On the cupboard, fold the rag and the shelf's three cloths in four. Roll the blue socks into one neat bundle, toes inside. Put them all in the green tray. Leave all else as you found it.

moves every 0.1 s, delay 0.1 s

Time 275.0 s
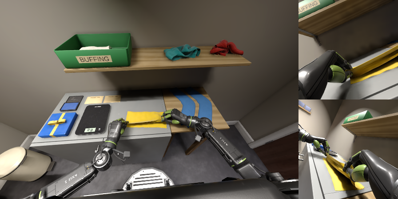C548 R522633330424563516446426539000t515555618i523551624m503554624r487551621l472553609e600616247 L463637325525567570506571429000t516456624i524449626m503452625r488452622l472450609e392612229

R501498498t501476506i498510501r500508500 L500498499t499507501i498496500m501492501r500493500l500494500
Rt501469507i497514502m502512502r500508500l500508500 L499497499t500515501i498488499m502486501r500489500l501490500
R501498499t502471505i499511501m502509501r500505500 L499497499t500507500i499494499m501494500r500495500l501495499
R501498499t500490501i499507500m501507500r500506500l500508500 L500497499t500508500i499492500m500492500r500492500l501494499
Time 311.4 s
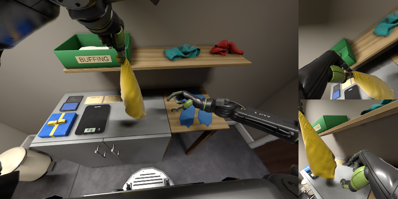C548 R527597332413548489472469591027t515517624i516576625m506544573r490540564l479539558e627566263 L477537329499598521508521402000t515461625i517448626m506455563r490457556l478458551e408520295

R488494500488506505500
R489493500489506504500t501509499i501491499m500500498r500500499l500500499
R490494499490505504500t500501500i500498500m500500499r500500501l501500500 L499499498
R491494499492505504500t500512499i500490499m500500499r500500499l501500499
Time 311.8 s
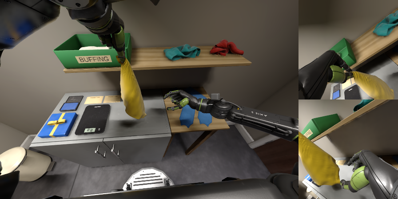C548 R522595332409540490482483597030t515516624i515578625m506543574r490540566l478539560e627564267 L477537329499598521508521402000t515461625i517448626m506455563r490457556l478458551e408520295

R492496499492504503500t499499501i499501501m500500501r500500501l500500501
R494496499494503502500t501509499i501491499m500500499r500500499l500500499
R495497499495503502500t500498500i500501500m500500501r500500501l500500501
R496498499t500506499i500494499m500500499r500500499l500500499
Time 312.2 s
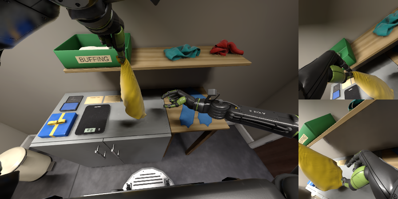C548 R519592333406533491489496599019t515523624i516571625m506543573r490540566l479539559e626562269 L477537329499598521508521402000t515461625i517448626m506455563r490457556l478458551e408520295

R497498499498501501500t499497501i499502501m500500501r500500501l500500501
hold
Rt500497501
hold
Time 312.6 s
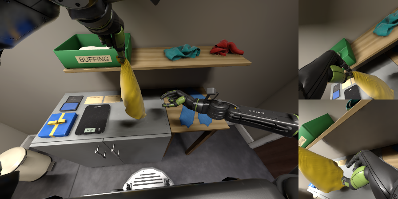C548 R518592333405531492492500600016t515525624i515569625m506543573r490540566l478539559e626562270 L477537329499598521508521402000t515461625i517448626m506455563r490457556l478458551e408520295

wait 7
L499499499500501501500
L499499499501502501500e497495496
L499499498501503501500e495493493
L498498498501504501500e494494493
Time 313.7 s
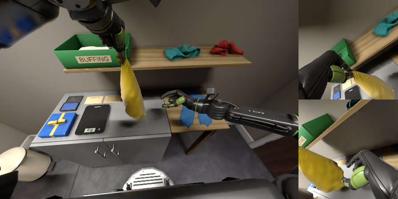C548 R518592333405531492492500600019t515523625i515571626m506543574r490540566l478539560e626562270 L477537329498598521506521402000t515461625i517448626m506455563r490457556l478458551e408520294

L499499498501505501500
R499499499 L499499498501506501500e493496494
L499500498501508502500e491495491
L499499497502509503500
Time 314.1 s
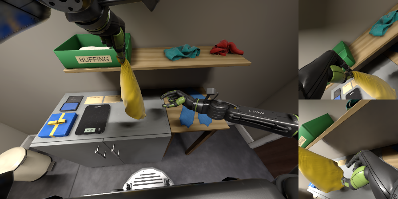C548 R518592333405531492492500600019t515523625i515571626m506543574r490540566l478539560e626562270 L477537329498597523497523403000t516461625i517448626m506455563r490457556l478458551e405518292

L500500497502510503500
L500499497502510503500
L500500497502511503500
L499500498502513503500
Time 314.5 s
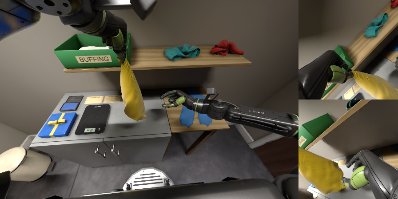C548 R518592333405531492492500600019t515523625i515571626m506543574r490540566l478539560e626562270 L478537328496596526481525405000t516461625i516448626m506455563r490457556l478458551e402518290

L499500498502513504500
L499500497503514504500
L500500496503515504500
L500500496502515504500
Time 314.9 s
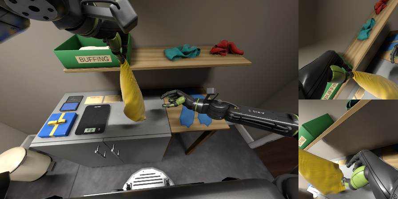C548 R518592333405531492492500600019t515523625i515571626m506543574r490540566l478539560e626562270 L478537328496595530463527411000t516461625i516448626m506455563r490457556l478458551e398522289

L500499497502515504500
R499499499 L500500497503516504500
L500500497503516504500
L499500497503516505500
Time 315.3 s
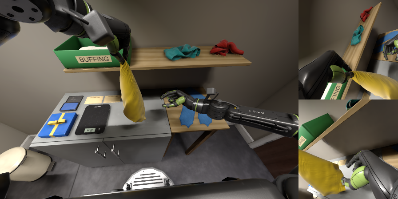C548 R518592333405531492492500600019t515523625i515571626m506543574r490540566l478539560e626562270 L478538327498594535439527425000t517460625i516448626m506455563r490457556l478458551e394526288

L499500497503516505500
L500500497503517505500
L500500497503517505500
L500500497503517505500
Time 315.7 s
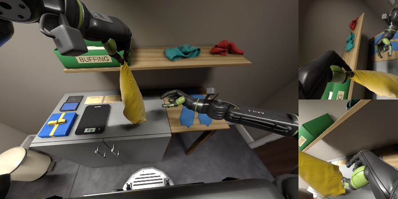C548 R518592333405531492492500600019t515523625i515571626m506543574r490540566l478539560e626562270 L479538327500592539422525442000t517460625i516448626m506455563r490457556l478458551e391530287

L499500497503516504500
L500500497502516504500
L500500497503516505500
L500498498500500500500
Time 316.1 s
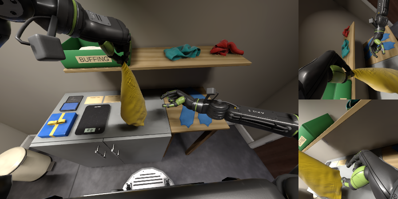C548 R518592333405531492492500600019t515523625i515571626m506543574r490540566l478539560e626562270 L479538326503590543411522461000t520459625i517450625m506455563r490457556l478458551e390534287

Li507533480
L500499499
hold
hold
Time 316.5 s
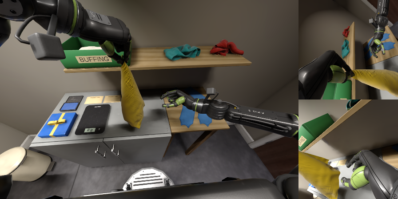C548 R518592333405531492492500600019t515523625i515571626m506543574r490540566l478539560e626562270 L479538326503590543411522461000t520459625i517450625m506455563r490457556l478458551e390534287

hold
hold
hold
hold
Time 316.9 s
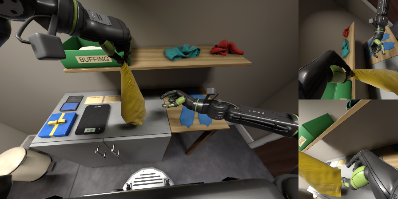C548 R518592333405531492492500600019t515523625i515571626m506543574r490540566l478539560e626562270 L479538326503590543411522461000t520459625i517450625m506455563r490457556l478458551e390534287

hold
hold
hold
hold
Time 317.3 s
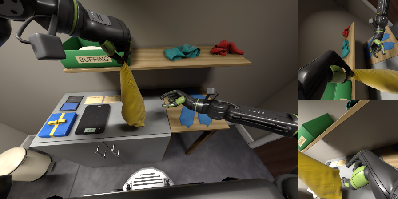C548 R518592333405531492492500600019t515523625i515571626m506543574r490540566l478539560e626562270 L479538326503590543411522461000t520459625i517450625m506455563r490457556l478458551e390534287

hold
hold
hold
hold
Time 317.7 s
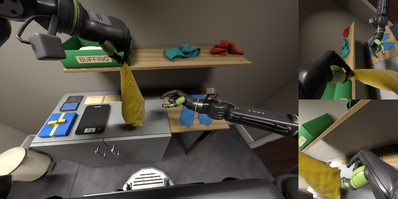C548 R518592333405531492492500600019t515523625i515571626m506543574r490540566l478539560e626562270 L479538326503590543411522461000t520459625i517450625m506455563r490457556l478458551e390534287

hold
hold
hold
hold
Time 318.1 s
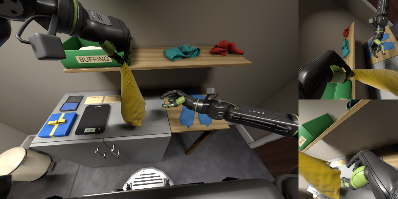C548 R518592333405531492492500600019t515523625i515571626m506543574r490540566l478539560e626562270 L479538326503590543411522461000t520459625i517450625m506455563r490457556l478458551e390534287

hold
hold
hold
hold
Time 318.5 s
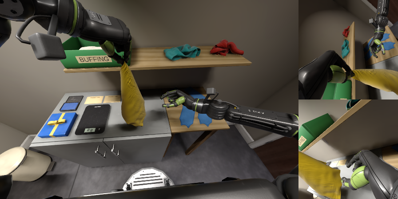C548 R518592333405531492492500600019t515523625i515571626m506543574r490540566l478539560e626562270 L479538326503590543411522461000t520459625i517450625m506455563r490457556l478458551e390534287

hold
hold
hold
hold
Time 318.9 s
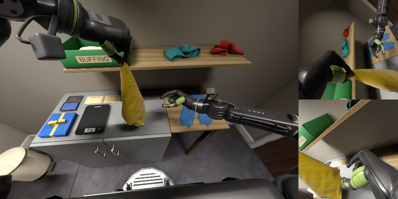C548 R518592333405531492492500600019t515523625i515571626m506543574r490540566l478539560e626562270 L479538326503590543411522461000t520459625i517450625m506455563r490457556l478458551e390534287

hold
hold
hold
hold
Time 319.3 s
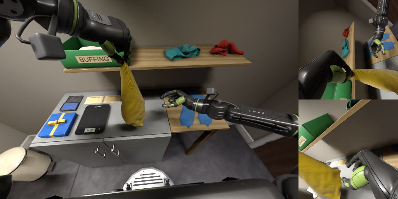C548 R518592333405531492492500600019t515523625i515571626m506543574r490540566l478539560e626562270 L479538326503590543411522461000t520459625i517450625m506455563r490457556l478458551e390534287

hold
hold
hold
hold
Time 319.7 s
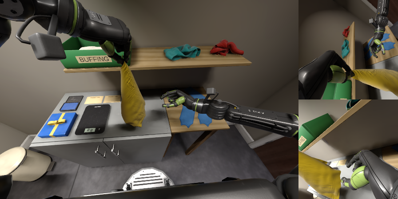C548 R518592333405531492492500600019t515523625i515571626m506543574r490540566l478539560e626562270 L479538326503590543411522461000t520459625i517450625m506455563r490457556l478458551e390534287

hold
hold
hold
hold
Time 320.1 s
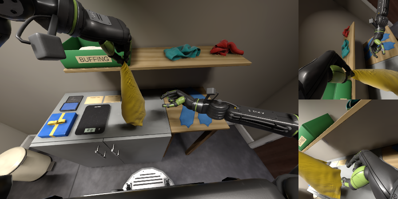C548 R518592333405531492492500600019t515523625i515571626m506543574r490540566l478539560e626562270 L479538326503590543411522461000t520459625i517450625m506455563r490457556l478458551e390534287

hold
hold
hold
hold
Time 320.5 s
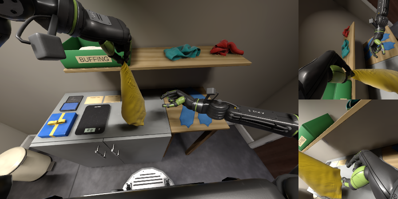C548 R518592333405531492492500600019t515523625i515571626m506543574r490540566l478539560e626562270 L479538326503590543411522461000t520459625i517450625m506455563r490457556l478458551e390534287

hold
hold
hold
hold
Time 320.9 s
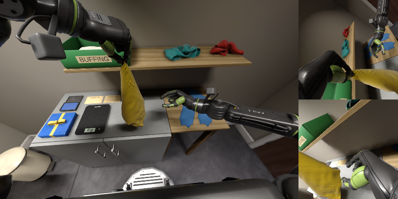C548 R518592333405531492492500600019t515523625i515571626m506543574r490540567l478539560e626562270 L479538326503590543411522461000t520459625i517450625m506455563r490457556l478458551e390534287

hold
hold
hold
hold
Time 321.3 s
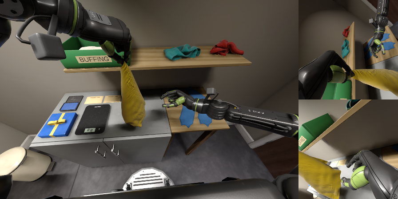C548 R518592333405531492492500600019t515523625i515571626m506543574r490540566l478539560e626562270 L479538326503590543411522461000t520459625i517450625m506455563r490457556l478458551e390534287

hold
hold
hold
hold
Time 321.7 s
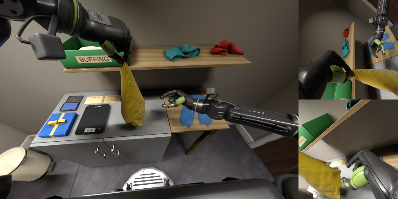C548 R518592333405531492492500600019t515523625i515571626m506543574r490540566l478539560e626562270 L479538326503590543411522461000t520459625i517450625m506455563r490457556l478458551e390534287

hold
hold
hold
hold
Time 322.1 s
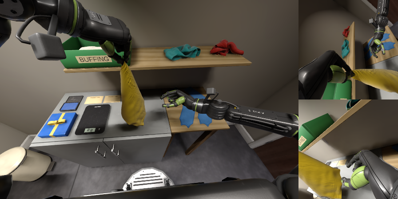C548 R518592333405531492492500600019t515523625i515571626m506543574r490540566l478539560e626562270 L479538326503590543411522461000t520459625i517450625m506455563r490457556l478458551e390534287

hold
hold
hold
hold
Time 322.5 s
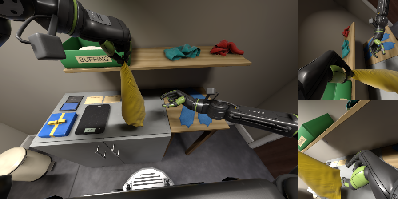C548 R518592333405531492492500600019t515523625i515571626m506543574r490540566l478539560e626562270 L479538326503590543411522461000t520459625i517450625m506455563r490457556l478458551e390534287

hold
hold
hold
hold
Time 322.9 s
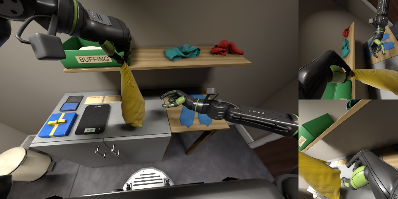C548 R518592333405531492492500600019t515523625i515571626m506543574r490540566l478539560e626562270 L479538326503590543411522461000t520459625i517450625m506455563r490457556l478458551e390534287

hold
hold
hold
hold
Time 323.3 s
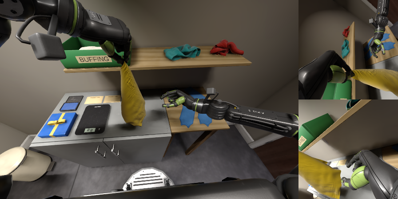C548 R518592333405531492492500600019t515523625i515571626m506543574r490540566l478539560e626562270 L479538326503590543411522461000t520459625i517450625m506455563r490457556l478458551e390534287

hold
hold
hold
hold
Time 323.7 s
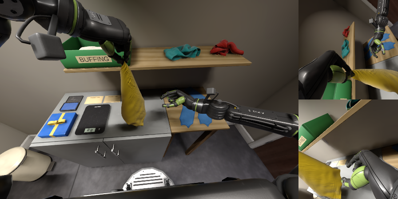C548 R518592333405531492492500600019t515523625i515571626m506543574r490540566l478539560e626562270 L479538326503590543411522461000t520459625i517450625m506455563r490457556l478458551e390534287

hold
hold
L499499498500501500500t500466483i507531483
L499499498500502500500t499471487i505526487
L499500499501503500500t498475489i504522489
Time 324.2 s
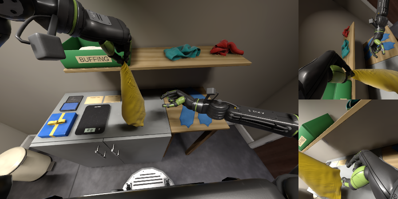C548 R518592333405531492492500600019t515523625i515571626m506543574r490540566l478539560e626562270 L479538326503590543410522461000t520459625i517450625m506455563r490457556l478458551e390534287

L500500499501505501500t498476491i504519491
L500500498501506501500t497478492i503518492
L500499498501507501500t497480493i503517493
L499500497501509501500t497482493i503516493
